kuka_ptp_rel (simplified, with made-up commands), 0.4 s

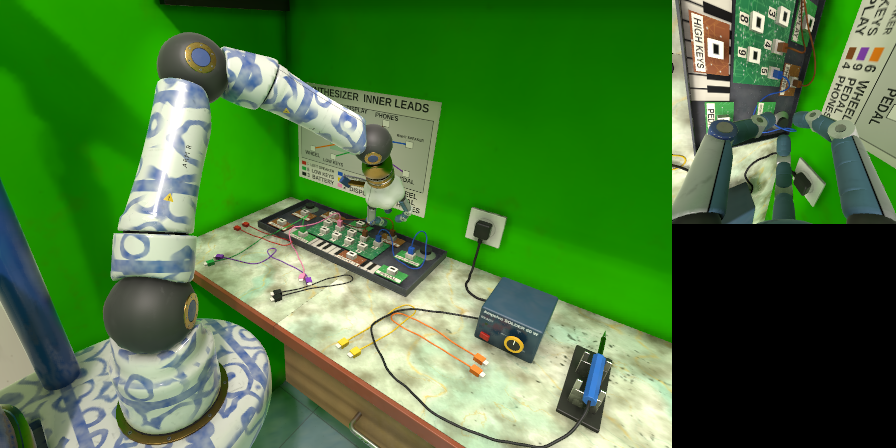R joints -46 31 -58 106 66 40 -40, 624 50 1018, 53 17 -83, 85 -19 50, 24, tips 0 -20 147, 18 10 147, -17 10 146. Torso joints 523. Base. Camera -34 -445 1427, 61 63 -47, 73 -68 3

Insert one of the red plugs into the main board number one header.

PTP_REL {A1 -14.17, A2 -0.78, A3 -4.65, A4 1.76, A5 -4.19, A6 6.59, A7 31.98}
GRIP(24.2)
